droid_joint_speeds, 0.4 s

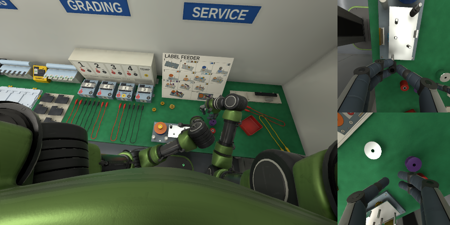R joints 7 -6 127 37 -100 127, 425 -200 85, 0 0 -100, -52 -85 0, 17, tips 0 -18 145, 12 17 146, -12 17 146. L joints -67 2 124 -37 -103 -132, 292 -105 120, 1 0 -100, 100 -5 1, 5, tips 0 12 145, 12 -10 146, -12 -10 146. Torso joints 602. Base. Camera 93 5 785, 42 4 -91, 10 -100 0

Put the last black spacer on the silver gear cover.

[0.00, 0.00, 0.00, 0.00, 0.00, 0.00, 0.87, 0.000, 0.000, 0.000, 0.000, 0.000, 0.000, 0.000, 0.000, 0.000, 0.00, -0.03, -0.04, 0.02, 0.05, 0.04, 1.00, 0.000, 0.000, 0.000, 0.000, 0.000, 0.000, 0.000, 0.000, 0.000, 0.000, 0.000, 0.000, 0.000]
